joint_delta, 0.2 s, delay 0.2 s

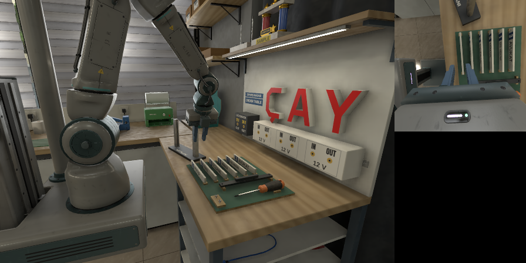R joints 0 10 20 131 27 37 85, 389 186 1069, -2 34 -94, 100 5 0, 26. Torso joints 605. Base. Camera 193 -513 1285, 25 93 -25, 96 -27 -2

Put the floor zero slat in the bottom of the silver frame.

R436655482396457430556500 B500500500
